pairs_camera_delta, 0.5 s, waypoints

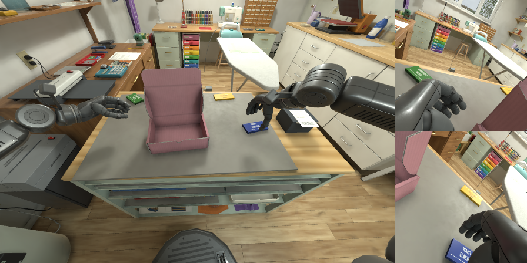R 220 -46 501, -5 66 75, -26 -74 63, 72, tips 15 3 124, 21 90 125, 4 90 125, -13 91 121, -27 92 108. L -280 -79 509, 85 22 47, 15 76 -63, 37, tips 15 -21 124, 21 -73 125, 4 -73 125, -13 -73 121, -27 -76 109. Base. Head -9 39. Camera 467, 2 -67 -74

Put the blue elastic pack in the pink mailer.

R: position x=+54 y=-12 z=+91 rotation rx=-1.1 ry=+1.1 rz=-0.5 grip=-1 thumb thumb_x=+0 thumb_y=+0 thumb_z=+0 index index_x=+0 index_y=+0 index_z=+0 middle middle_x=+0 middle_y=+0 middle_z=+0 ring ring_x=+0 ring_y=+0 ring_z=+0 little little_x=+0 little_y=+0 little_z=+0 | L: position x=-1 y=+0 z=+1 rotation rx=+0.0 ry=+0.1 rz=+0.0 grip=-1 thumb thumb_x=+0 thumb_y=+0 thumb_z=+0 index index_x=+0 index_y=+0 index_z=+0 middle middle_x=+0 middle_y=+1 middle_z=+0 ring ring_x=+0 ring_y=+0 ring_z=+0 little little_x=+0 little_y=+0 little_z=+0 | base forward=+0 left=+0 turn_left=+0.0
